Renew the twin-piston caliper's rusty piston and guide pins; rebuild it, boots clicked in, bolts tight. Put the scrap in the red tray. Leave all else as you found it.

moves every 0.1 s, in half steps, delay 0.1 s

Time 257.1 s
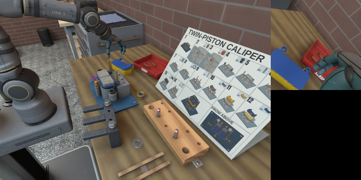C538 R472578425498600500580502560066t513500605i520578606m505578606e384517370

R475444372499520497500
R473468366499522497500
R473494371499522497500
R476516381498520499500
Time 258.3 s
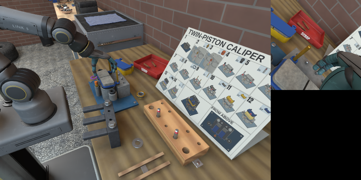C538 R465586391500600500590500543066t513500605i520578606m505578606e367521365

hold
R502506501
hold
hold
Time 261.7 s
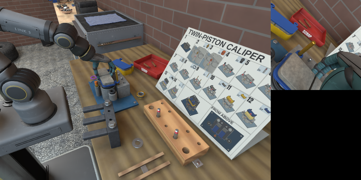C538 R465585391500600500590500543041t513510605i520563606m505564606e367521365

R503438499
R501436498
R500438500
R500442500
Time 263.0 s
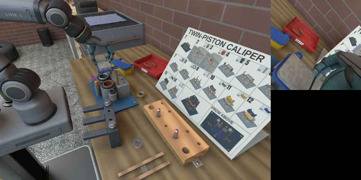C538 R465570392500600500590500544041t513510605i520563606m505563606e365522366

R466470577502480501500
R461472592502476501500
R459476596500476500500
R456486597500474500500
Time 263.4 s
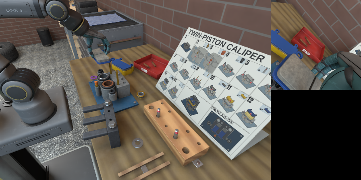C538 R459566404500600500584500554041t513510605i519563606m505563606e364522365

R456494597500474500500
R459508591502476501500
R462524584502478501500
R463546587502476501500
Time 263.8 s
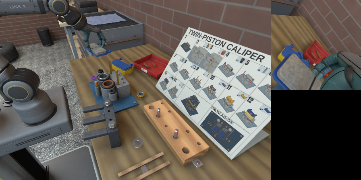C538 R453567418500600500577500564041t513510605i519563606m505563606e365522364

R460566594502474501500
R455580603500472500500
R449588609501472498500
R449590611501470498500
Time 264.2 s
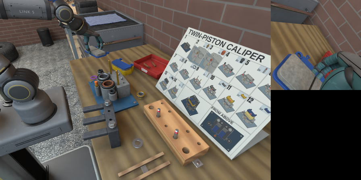C538 R446578433500600500567500574041t513510605i519563606m505563606e369521364

R449592611503470499500
R454590600502472501500
R461592588502476501500t500518498
R472592562502484501500
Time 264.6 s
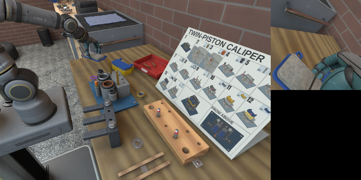C538 R439592449501600500556499583041t513509605i519563606m505563606e379518369

R482592538
R492582519
R496570507
R499550502
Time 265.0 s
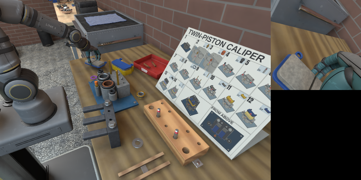C538 R437605454500600501553499585041t512509605i519563606m505563606e388517374

R500534500500498500500
hold
hold
hold
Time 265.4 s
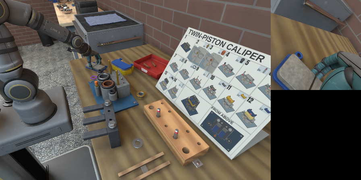C538 R436610454500600501552499586041t512509605i519563606m505563606e391518376

hold
R501500498t501514498i500494499m500492498
Rt500505500i500498500m500497500
Rt500499500i500501500m500501500
Rt500499500i500501500m500502500
Rt500498500i500502500m500502500
Rt500498500i500502500m500502500
Rt500494500i500507500m500507500
Rt501491500i500512500m500512500
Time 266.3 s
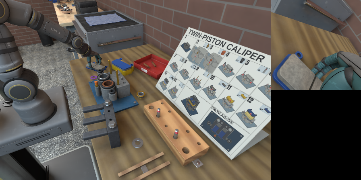C538 R436610454500600501552499586047t512507605i520566606m505566606e391518376

Ri500512500m500512500
Rt501497499m500508499
R502498501m500503499
R503484499t500501500
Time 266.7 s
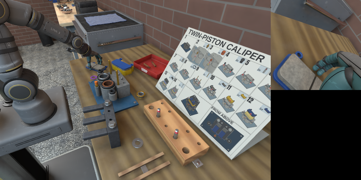C538 R436610454500600501552499586066t513500604i520578606m505578606e391518376

R503466499
R503438499
R500418500
R500416500
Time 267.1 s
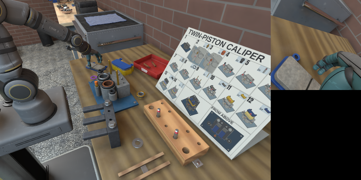C538 R437605454500600501552499585066t513500605i520579606m505578605e387517374

R501428498
R503454499
hold
R503490499
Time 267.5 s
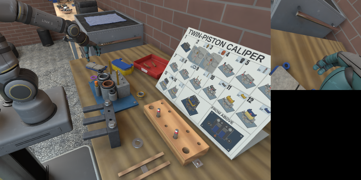C538 R436595454500600501552499586066t513500605i520579606m505578605e383518371

hold
hold
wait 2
Rt500499500i499502500m500495499
Rt500496500i497505500m499478493
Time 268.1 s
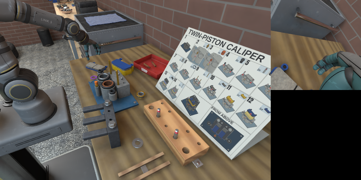C538 R437594454500600501552499586066t513500605i520579606m505578605e383518371

Rt500492499i495508499m499465478
Rt500491499i494508498m500465466
Rt500493499m501478465
hold
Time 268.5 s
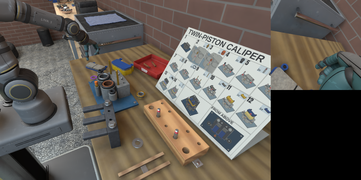C538 R437594454500600501552499586060t512492604i514587605m504541579e383518371

hold
Rm500499496
R504498497t500502501i500493502
R511492488500504500500t500507501i500487495m500500499
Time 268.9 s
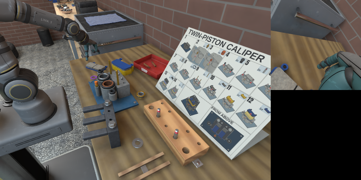C538 R437594454500600501552499586060t513490603i513589604m505536563e383518371

R521484473500510500500t500510498i500484490
R541470447500518500500t500512494i500488486e464504488
R558456424501524498500i500491490
R573444405501530498500i501490496
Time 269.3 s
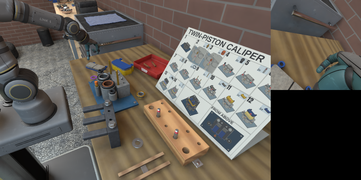C538 R440591450501600501556499583039t513502602i513570594m505536562e379518370

R580440395501532498500t497499492i501489499
R583438390500534500500i501495500
R585436389500536500500t499499488i500495500
R585436389500536500500t500505492i500497500
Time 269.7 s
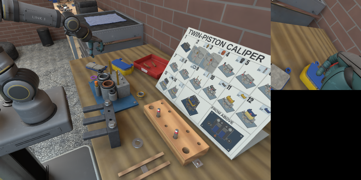C538 R452582434501600501569498572029t513507597i514561592m505537562e373519367

R586438387501536498500t501510495
R586442387499536497500t501510497
R587448385499536497500
R589462382498538499500t500503499
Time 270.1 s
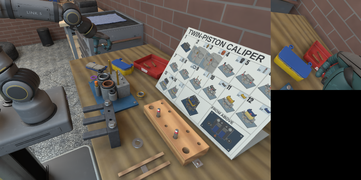C538 R464573418502600502581497558019t514516591i514558592m505537562e373519368

R592478381500538500500t500502500
R594492378500538500500t500503500
R594500378499538497500t500501499i500498499
R594508378499538497500t500502500i500500499
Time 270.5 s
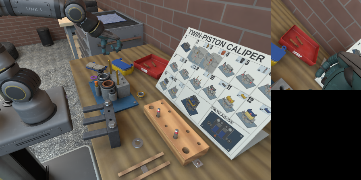C538 R478569400502600501591497541015t514519591i514558592m505537562e379518369

R591516378499538497500i500501500
R589528382499538497500i500501500
R588540384499538497500
R587548385499538497500
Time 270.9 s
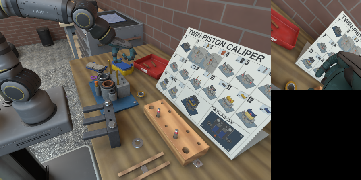C538 R491572382504600501597496523014t514521591i514558591m505537562e389517370

R587554385501536498500
R587556385500536500500
R586556387498536499500
R585554389499536497500
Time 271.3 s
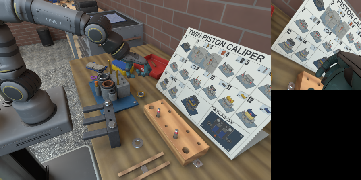C538 R505580364504600500600496504014t514521591i514558591m505537562e402519368

R580552395499534497500
R566544413499528497500
R551532434499522497500
R530520459
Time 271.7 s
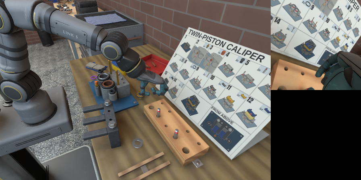C538 R516587349504600499599496487014t514521591i514558591m505537562e415522366

hold
hold
hold
hold
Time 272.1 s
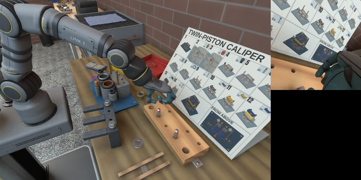C538 R519589345505600499598495483014t514521591i514558591m505537562e417523366

hold
hold
hold
R499500502
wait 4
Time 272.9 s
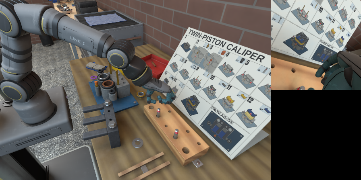C538 R519589346505600499598495483014t514521591i514558591m505537562e416523366

R500514500
R500528500
R500538500
R501540498
R501540498
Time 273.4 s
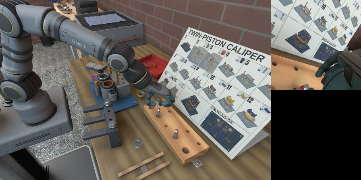C538 R519594346505600499598495483014t514521591i514558591m505537562e418524365

R501540498
R500540500
R500536500
R499526502
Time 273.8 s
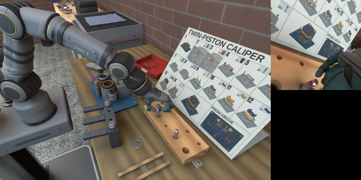C538 R519600345505600499598495483014t514521591i514558591m505537562e419525365

hold
hold
hold
hold
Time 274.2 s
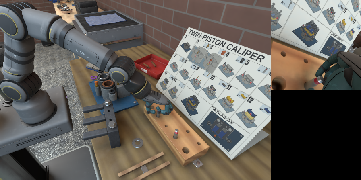C538 R518602345505600499598495483014t514521591i514558591m505537562e420525365

R503500499t501503499i500498500
R504500500t501505499i500495500
Rt501505500
Ri500495500
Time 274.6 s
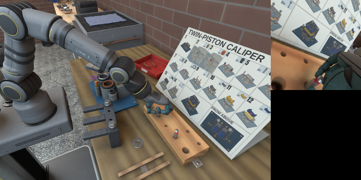C538 R519602345505600499598495483008t514524590i515554591m505537562e420525365

Ri500495500
Rt500501500i501495500
Rt500502499i501495500
R500498500t500498499i501495500
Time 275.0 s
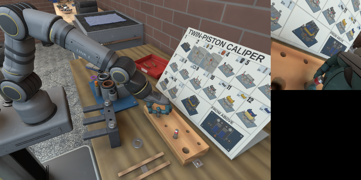C538 R519602345505600499598495483004t515526591i515549592m505537562e420525365

R500488500i500495500
R500476500t500502499i500498499m500500499
R500466500t501508497i501496496m500500497
R500460500t501512496i501493495
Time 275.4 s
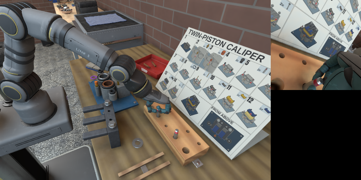C538 R519599345505600499598495483003t515526590i516547591m505537561e419525365

R502460501t501510496m500500497
R500462500t501510496i502491495m500500497
R502472501
R500482500i502490495m500500497
